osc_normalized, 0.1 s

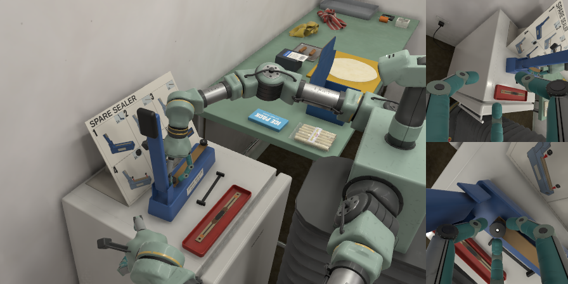R 596 65 106, -1 19 -98, 20 -96 -19, 34, tips 0 -25 147, 22 12 147, -22 13 146. L 472 408 222, 53 -54 -65, 50 -42 76, 63, tips 0 40 146, 34 -20 147, -34 -20 147. Base. Camera 102 903 968, 32 -74 -59, -90 -44 6

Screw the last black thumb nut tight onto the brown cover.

[-0.002, 0.000, -0.001, -0.023, -0.004, 0.002, 0.52, 0.000, 0.000, 0.000, 0.000, 0.000, 0.000, 0.000, 0.000, 0.000, 0.000, 0.000, 0.000, 0.000, 0.000, 0.000, 0.11, 0.000, 0.000, 0.000, 0.000, 0.000, 0.000, 0.000, 0.000, 0.000, 0.000, 0.000, 0.000]
